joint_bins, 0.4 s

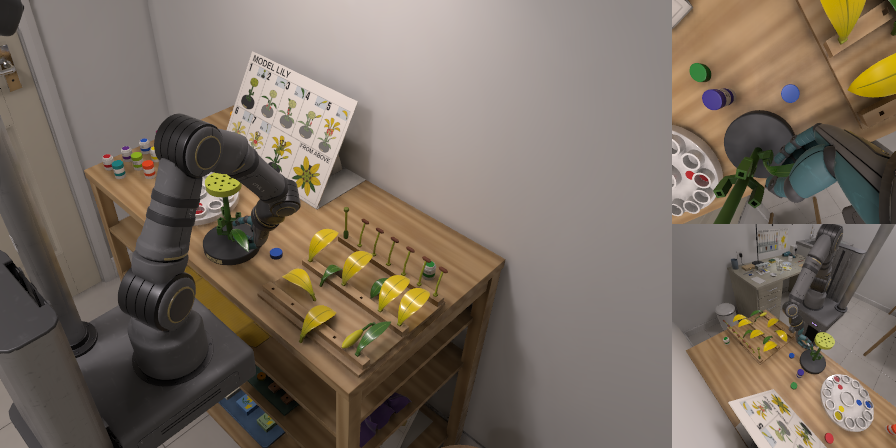R joints -16 23 -7 122 50 53 53, 369 205 89, -20 93 -31, -1 -31 -95, 18, tips 13 24 104, 18 55 105, 3 55 105. Torso joints 591. Base. Camera -240 -737 1022, 54 55 -64, 71 -70 0

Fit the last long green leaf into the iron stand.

135 120 120 111 111 154 135 57 128 128 128 128 128 128 128 128 128 128 128 128 128
